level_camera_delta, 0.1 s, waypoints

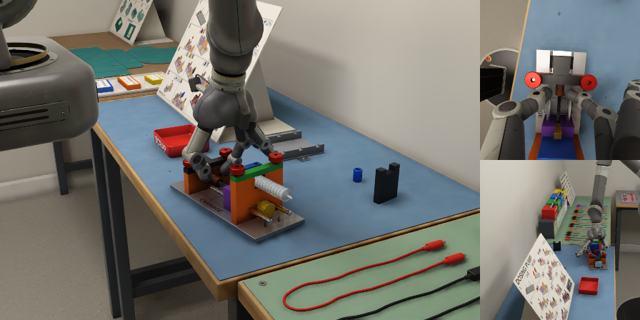R -50 434 1011, -14 97 18, 80 0 60, 23, tips 0 -26 175, 30 120 161, 0 20 177, -30 120 161. Camera 494, -1 38 92, 100 2 0

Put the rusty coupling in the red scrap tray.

R499517503501500500504t500500501i500505496m500504501r500505496
